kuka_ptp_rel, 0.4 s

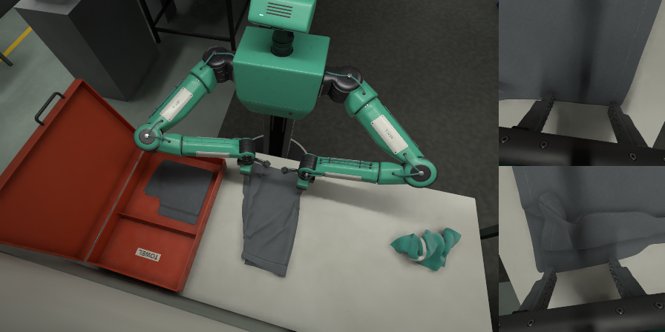R joints 81 27 -110 130 -112 77 16, 342 -67 851, 0 0 -100, 100 3 0, 72. L joints 74 50 -111 136 58 -75 1, 336 188 818, 0 0 -100, -100 2 0, 75. Torso joints 655. Base. Camera 834 111 1944, -43 -15 -89, -25 97 -4

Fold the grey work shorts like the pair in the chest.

R: PTP_REL {A1 0.33, A2 -9.98, A3 3.56, A4 -4.41, A5 3.63, A6 2.58, A7 5.70}
R: GRIP(60.4)
L: PTP_REL {A1 -0.29, A2 -0.44, A3 -0.04, A4 -0.32, A5 -0.26, A6 0.04, A7 0.23}
